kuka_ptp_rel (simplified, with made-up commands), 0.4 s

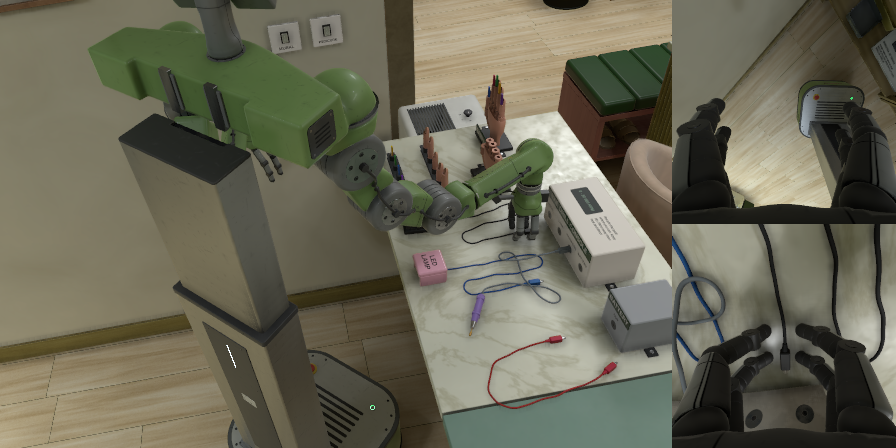R joints 20 23 17 53 142 117 83, 555 -371 15, -1 2 -100, 79 61 0, 26, tips 18 -21 147, 18 21 146, -18 21 147, -18 -21 147. L joints 34 -41 67 84 57 -143 113, 328 362 102, 0 0 -100, 0 -100 0, 126, tips 18 74 147, 18 -74 147, -18 -74 147, -18 74 147. Torso joints 756. Base. Camera -593 -778 1227, 52 49 -70, 60 -79 -11

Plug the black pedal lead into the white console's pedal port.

R: GRIP(11.0)
R: SET_thumb({thumb_x 0.0, thumb_y 7.1, thumb_z 0.0})
R: SET_index({index_x 0.0, index_y -6.7, index_z 0.1})
R: SET_middle({middle_x 0.0, middle_y -6.0, middle_z 0.0})
R: SET_ring({ring_x 0.0, ring_y 6.3, ring_z 0.0})
